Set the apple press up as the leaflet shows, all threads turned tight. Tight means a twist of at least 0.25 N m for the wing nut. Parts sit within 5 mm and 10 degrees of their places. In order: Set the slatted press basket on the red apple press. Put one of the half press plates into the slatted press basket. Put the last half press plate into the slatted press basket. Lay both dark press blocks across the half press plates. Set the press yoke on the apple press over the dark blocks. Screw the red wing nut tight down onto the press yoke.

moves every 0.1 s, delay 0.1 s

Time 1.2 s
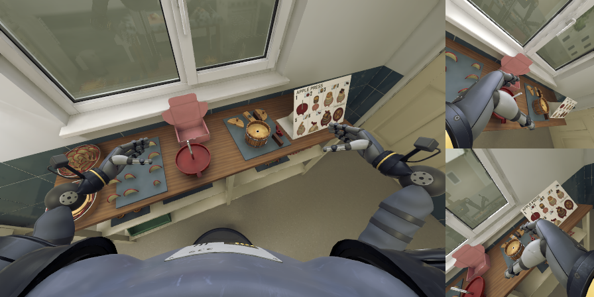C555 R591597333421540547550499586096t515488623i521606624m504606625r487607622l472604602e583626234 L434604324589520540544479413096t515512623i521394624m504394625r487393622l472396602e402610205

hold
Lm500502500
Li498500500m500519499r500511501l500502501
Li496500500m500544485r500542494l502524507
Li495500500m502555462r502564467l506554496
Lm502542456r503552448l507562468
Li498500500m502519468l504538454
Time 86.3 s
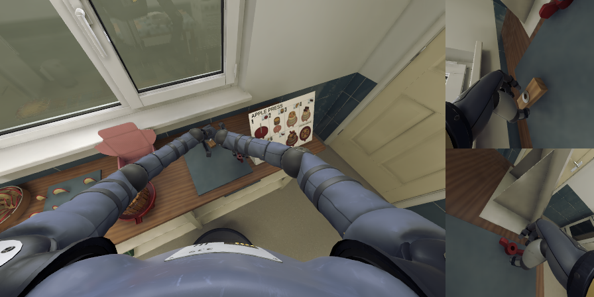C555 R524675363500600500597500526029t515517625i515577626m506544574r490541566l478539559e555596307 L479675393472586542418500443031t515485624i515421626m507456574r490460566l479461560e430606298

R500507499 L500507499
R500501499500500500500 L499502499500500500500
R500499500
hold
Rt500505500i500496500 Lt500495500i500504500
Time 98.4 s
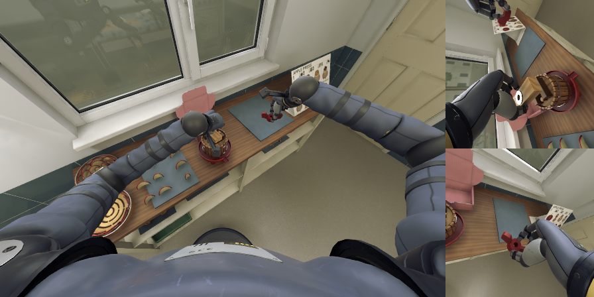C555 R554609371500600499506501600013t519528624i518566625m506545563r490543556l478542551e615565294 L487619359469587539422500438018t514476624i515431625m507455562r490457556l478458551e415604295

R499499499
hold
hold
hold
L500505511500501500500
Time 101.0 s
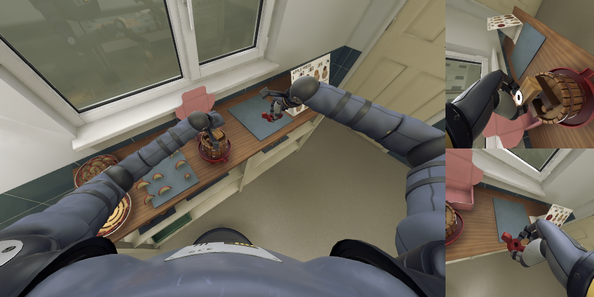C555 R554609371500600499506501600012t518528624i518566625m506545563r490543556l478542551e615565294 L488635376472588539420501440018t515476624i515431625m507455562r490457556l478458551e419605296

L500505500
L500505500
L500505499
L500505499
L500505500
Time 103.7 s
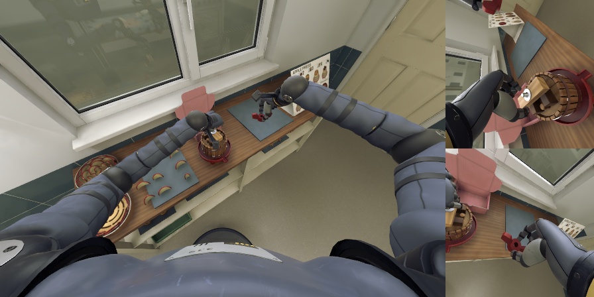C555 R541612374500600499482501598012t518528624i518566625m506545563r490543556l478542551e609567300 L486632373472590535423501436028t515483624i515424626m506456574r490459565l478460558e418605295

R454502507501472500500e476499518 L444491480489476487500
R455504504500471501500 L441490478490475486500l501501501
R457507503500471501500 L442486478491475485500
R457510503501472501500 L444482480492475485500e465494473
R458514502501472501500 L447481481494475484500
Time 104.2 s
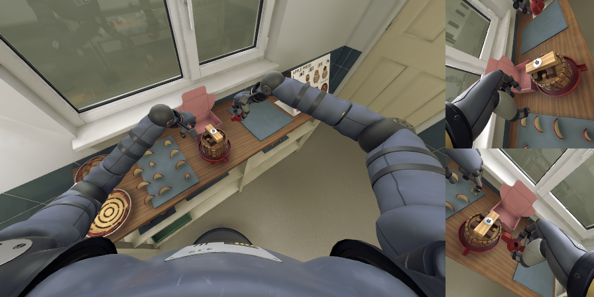C555 R516615378499600499434500575012t518528624i518566625m506545563r490543556l478542551e595568309 L459625362486599509456502410028t515483624i515424626m506456574r490460566l479461560e401605283

R458517500500472501500 L450481482495475484500
R459517498500473501500 L459486485496479486500
R462517497501475500500 L471492489498484489500
R471516497501481500500 L483497494499490494500
R482514498500488500500 L494498498500496498500
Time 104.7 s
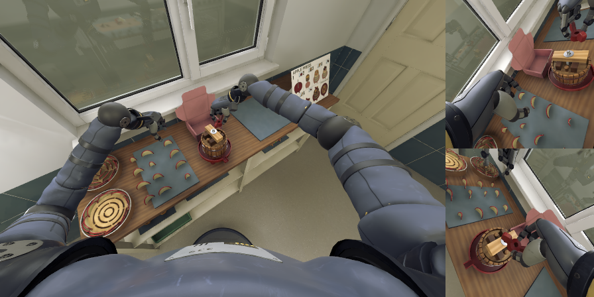C555 R494624378499600499406499534012t518528624i518566625m506545563r490543556l478542551e573574316 L436617353512599500496500400028t515483624i515424626m506456574r490460566l479461560e388603268

R492510499500493500500
Rt503526491
hold
hold
hold
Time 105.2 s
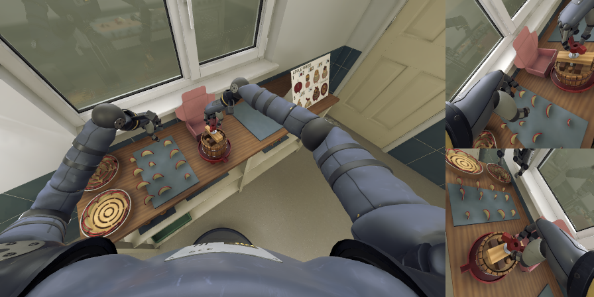C555 R489628377499600498402500522012t518528624i518566625m506545563r490543556l478542551e565576316 L434617353514599500499500400028t515483624i515424626m506456574r490460566l479461560e387602267

hold
hold
R501499500
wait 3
R500502501501500500500
R499505502
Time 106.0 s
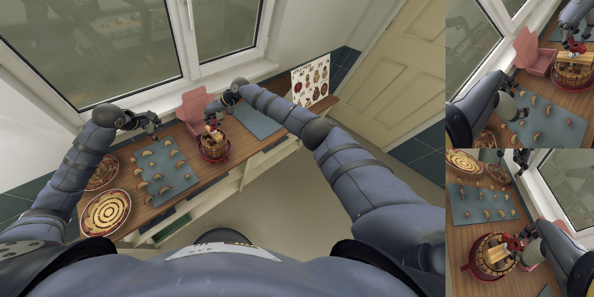C555 R489628377499600498402500522013t518528624i518566625m506545563r490543556l478542551e566576317 L434617353514599500499500400028t515483624i515424626m506456574r490460566l479461560e387602267

R499506501
R499505500
R499504499
R500503499501501501500
R500502499501506501500
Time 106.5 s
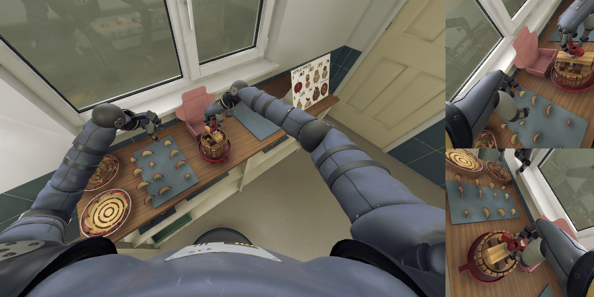C555 R488631378499600499402499522013t518528624i518566625m506545563r490543556l478542551e564577316 L434617353514599500499500400028t515483624i515424626m506456574r490460566l479461560e387602267

R501500500500513500500e512497499
R503500500499524499500
R503500500500532500500
R503500499500535500500
R503500499500536500500
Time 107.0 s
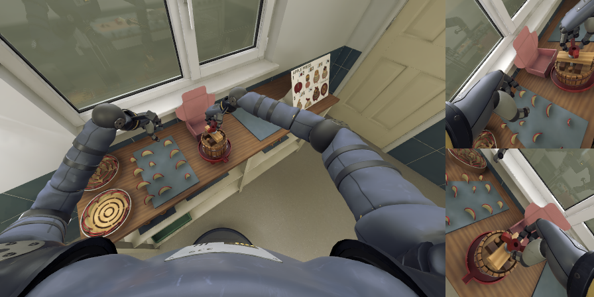C555 R489632378499600500418499557012t518528624i518566625m506545563r490543556l478542551e571576316 L434617353514599500499500400028t515483624i515424626m506456574r490460566l479461560e387602267

R503500499500536500500
R503500499500536500500
R502500499500529500500
R502499500500520500500
R502499500500511500500 L501500500
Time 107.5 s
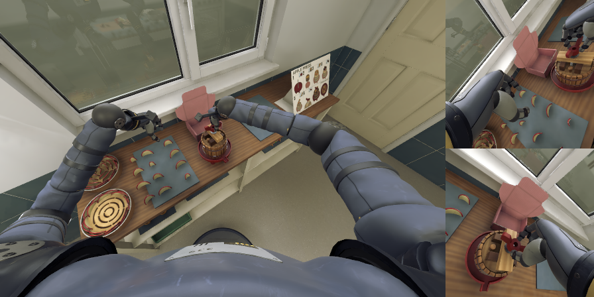C555 R490632377499600501464499593012t519528624i518566625m506545563r490543556l478542551e571578315 L434617353514599500499500400028t515483624i515424626m506456574r490460566l479461560e387602267

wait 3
Rt500515496i500484495
R502498500t500501500i500498500
R503497500499500500500t500499500i500501500
R504496500497500499500t500497500i501503500
R506494500495499498500t500496500i501504500
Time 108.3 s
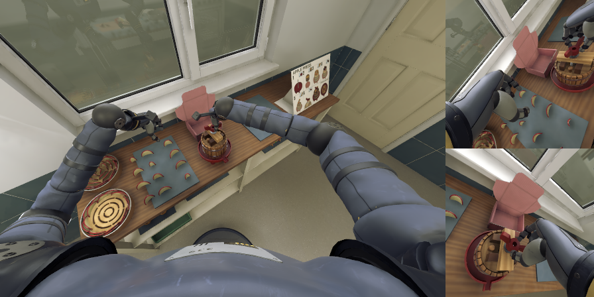C555 R491631377500600500471500596013t519528624i518567626m506545563r490543556l478542551e570578315 L434617353514599500499500400028t515483624i515424626m506456574r490460566l479461560e387602267

R508493499493499498500t499491500i500507500m500499502r500499502l500499501
R512492496491499498500t498485500i499514500m500499506r500498503l500498504
R516492492490499497500t497488500i497511500r500498507l501497504e508489502
R518493483490499497500m500500506r500499504l501499505e512490501
R515494474490499497500m500500506
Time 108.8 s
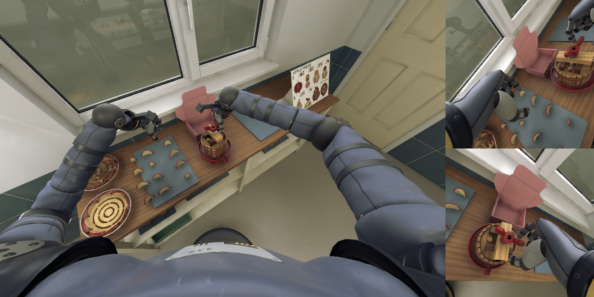C555 R496628375504599486470514594033t517514624i517580626m506544567r490541559l478540554e572574316 L434617353514599500499500400028t515483624i515424626m506456574r490460566l479461560e387603267

R502496467490499497500t499499500m500500505r500500502l500500503
R485497467491498497500i499498500
R469498478492498497500r500500502l500500502
R460498493494498497500i500497500m500500501r500500502
R462499512496497499500l501500501
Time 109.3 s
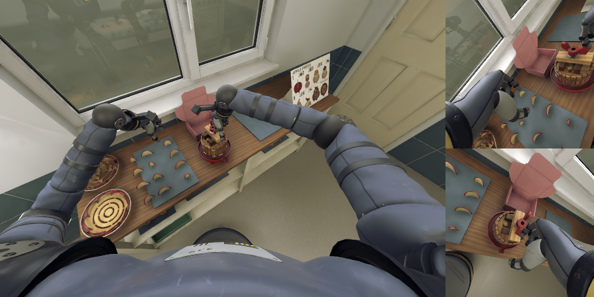C555 R494626360510595471469531590037t515511624i514583625m506544574r490541563l478539558e569573317 L434617353514599500499500400028t515483624i515424626m506456574r490460566l479461560e386603267

R471501527498497500500
R488502536500497500500r500499501
R505502539501497500500i501503500
R524501533501497500500i501504500r500499501
R536501521500497500500i500504500e518496502
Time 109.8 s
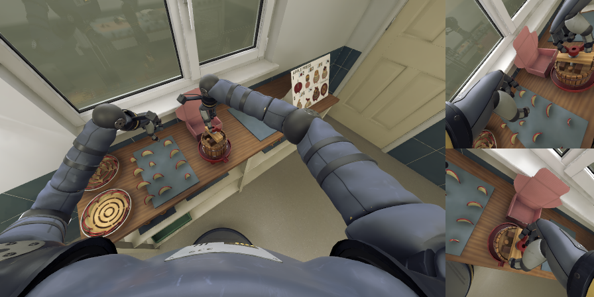C555 R483626373513594468464535587035t515511624i515579625m506543574r490540565l479539559e550570319 L434617353514599500499501400028t515483624i515424626m506456574r490460566l479461560e387603267

R542500503500497500500i500504500e538500500
R539500486501496500500i499502500e548504497
R526500470501496500500
R510500461500496500500
R490501462499496500500i500497500
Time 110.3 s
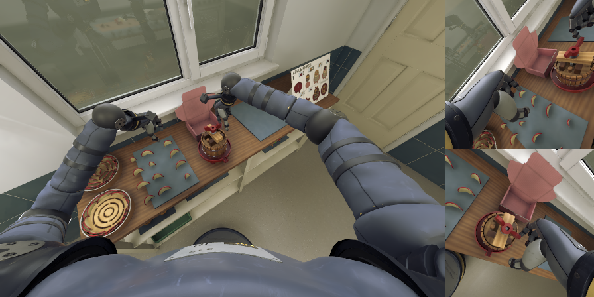C555 R501626372515594470458534584038t515511624i515585625m506543574r490540566l479539559e568570318 L434617353514599500499500400028t515483624i515424626m506456574r490460566l479461560e387603267

R475500470499496500500
R463500486499496500500i500496500
R460501503499496500500
R467501520500496500500
R479502533500495500500i501500500
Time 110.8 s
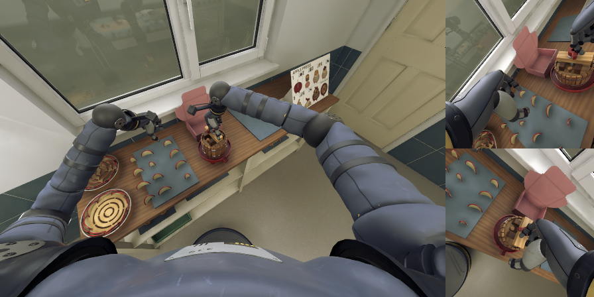C555 R488626361517594470452534581036t515511624i514581625m506543574r490540566l479539559e563573318 L434617353514599500499500400028t515483624i515424626m506456574r490460566l479461560e387603267

R498502539500495500500i501502500
R515501538500495500500i501503500
R531500527500496500500i500504500e508494501
R539500512501496500500i500504500e529499500
R541500494501496500500e545503498
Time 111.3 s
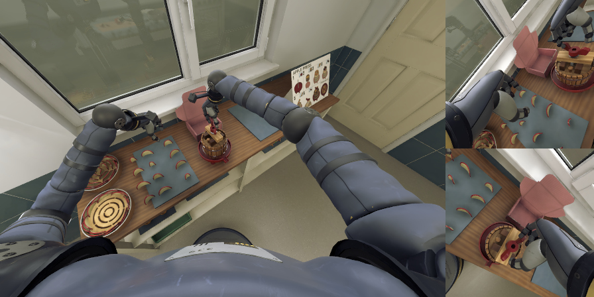C555 R488626377520594471446535576036t515511624i516580625m506543574r490540566l479539559e552569319 L434617353514599500499500400028t515483624i515424626m506456574r490460566l479461560e387603267

R534500477500496500500i499501500
R518501465500496500500
R500501460500496500500i499498500
R481500466499496500500i500497500
R468500477499496500500i501496500
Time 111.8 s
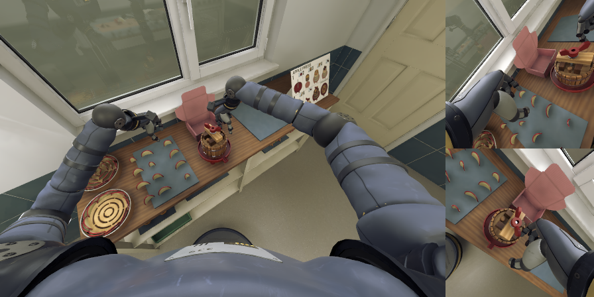C555 R502627366522594474440534572038t515511624i514585625m506543574r490540566l479539559e572572316 L434617353514599500499500400028t515483624i515424626m506456574r490460566l479461560e386603267

R461500495499495500500
R462501512499495500500
R473501528500496500500
R488502537500497500500i501502501
R507501539500497500500i500503501
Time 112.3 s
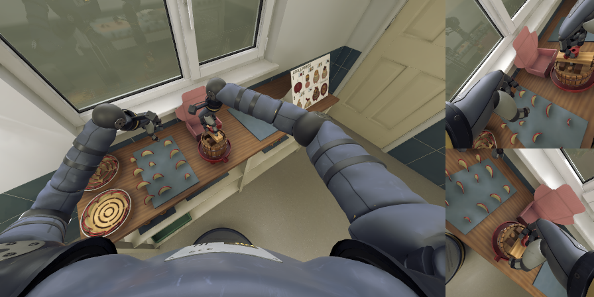C555 R485627367524594475434535567035t515511624i515579625m506543574r490540566l479539559e557572319 L434617353514599500499501400028t515483624i515424626m506456574r490460566l479461560e387603267

R523500533501496500500
R536500519501497500500i499503500e517496502
R542501503501497500500e538501500
R538501485501497500500e549506497
R526501470500498500500i499499499
